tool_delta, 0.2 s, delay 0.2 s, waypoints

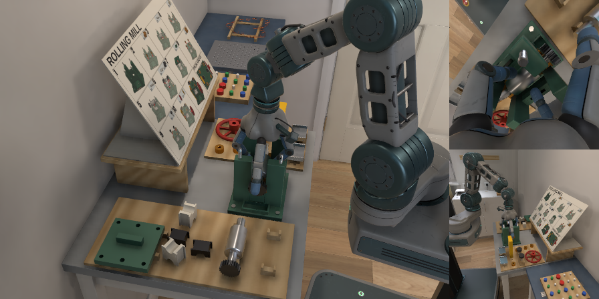R 95 749 870, 0 100 0, -98 0 20, 42, tips 0 -31 156, 115 0 145, 0 31 156, -119 0 143. Base. Camera 849, 0 63 77, 100 0 0

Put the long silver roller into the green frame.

R500499486501500501524t500488503i508500494m500512503r495500496 B500500499
